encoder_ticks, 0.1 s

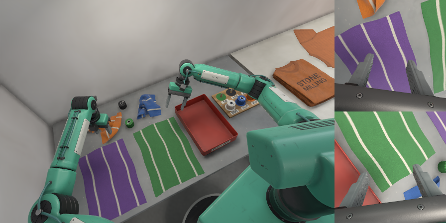R joints 59 38 -52 94 -88 90 -98, 605 -143 198, -12 51 -85, 58 73 36, 73. L joints 84 32 -80 75 83 -95 -1, 712 218 215, 0 0 -100, -68 -73 0, 55. Torso joints 692. Base. Camera 132 204 957, 50 -32 -80, -63 -77 -9
2718,2478,1457,3115,1051,3070,936,73,3002,2416,1136,2898,2991,972,2032,55,692,0,0,2048

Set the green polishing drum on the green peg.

2796,2420,1374,3088,1021,3094,926,73,3002,2417,1136,2899,2991,971,2033,55,692,0,0,2048
